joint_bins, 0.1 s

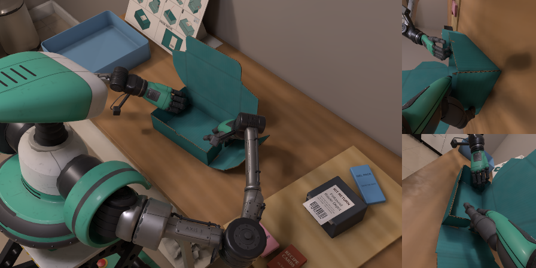R joints 72 58 -58 106 94 -69 -34, 506 -167 55, -1 -5 -100, 28 96 -6, 0, tips 65 96 80, 23 74 101, 5 76 107, -13 71 102, -31 63 88. L joints 57 61 -58 122 54 -38 -42, 542 112 38, 70 2 -71, -4 100 -1, 15, tips 15 -36 122, 21 -67 124, 4 -64 124, -12 -66 122, -28 -68 109. Torso joints 165. Base. Camera -132 -768 1157, 43 49 -76, 70 -72 -6

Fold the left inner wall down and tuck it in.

128 128 128 128 128 128 128 0 128 128 128 127 128 127 128 128 128 128 128 128 128 128 128 128 129 128 128 129 129 127 0 128 131 130 129 126 129 128 128 128 128 128 128 128 128 128 128 128 128 128
